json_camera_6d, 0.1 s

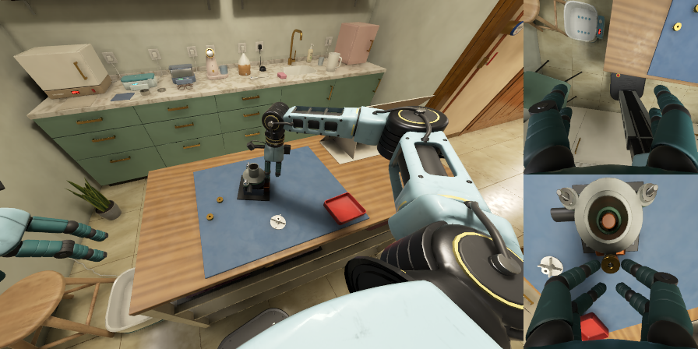R 41 -13 659, 0 68 73, 9 -73 68, 27, tips 18 -21 130, 19 22 131, -19 15 129, -19 -14 129. L -330 139 267, 0 69 73, 88 -34 33, 112, tips 19 66 131, 19 -66 131, -19 -66 131, -19 66 131. Base. Head -28 47. Camera 586, 0 -69 -73
{"right": {"position": [0.041, -0.013, 0.659], "rotation": [-0.996, -0.068, 0.059, 0.090, -0.728, 0.679], "gripper": 0.027, "thumb": [0.018, -0.021, 0.130], "index": [0.019, 0.022, 0.131], "middle": [-0.019, 0.015, 0.129], "ring": [-0.019, -0.014, 0.129]}, "left": {"position": [-0.330, 0.139, 0.267], "rotation": [-0.475, -0.639, 0.605, 0.880, -0.345, 0.326], "gripper": 0.112, "thumb": [0.019, 0.066, 0.131], "index": [0.019, -0.066, 0.131], "middle": [-0.019, -0.066, 0.131], "ring": [-0.019, 0.066, 0.131]}, "base": [0.000, 0.000, 0.000], "head": [-0.494, 0.812]}

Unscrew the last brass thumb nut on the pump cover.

{"right": {"position": [0.038, -0.005, 0.653], "rotation": [-0.802, -0.436, 0.408, 0.597, -0.587, 0.547], "gripper": 0.029, "thumb": [0.018, -0.022, 0.131], "index": [0.019, 0.022, 0.131], "middle": [-0.019, 0.022, 0.131], "ring": [-0.019, -0.022, 0.131]}, "left": {"position": [-0.330, 0.139, 0.267], "rotation": [-0.475, -0.639, 0.605, 0.880, -0.345, 0.326], "gripper": 0.112, "thumb": [0.019, 0.066, 0.131], "index": [0.019, -0.066, 0.131], "middle": [-0.019, -0.066, 0.131], "ring": [-0.019, 0.066, 0.131]}, "base": [0.000, 0.000, 0.000], "head": [-0.491, 0.812]}
